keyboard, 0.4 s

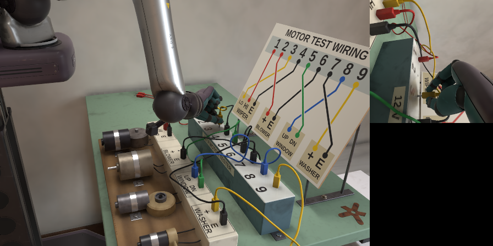R 90 375 817, 68 66 31, -11 -32 94, 0, tips 9 38 123, 17 58 126, 7 45 63, -10 43 56, -22 42 51. Base. Camera 489, 0 43 90, 100 0 0

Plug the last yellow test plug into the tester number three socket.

> f3 s1 thumb -1 -2 1 index -1 0 0
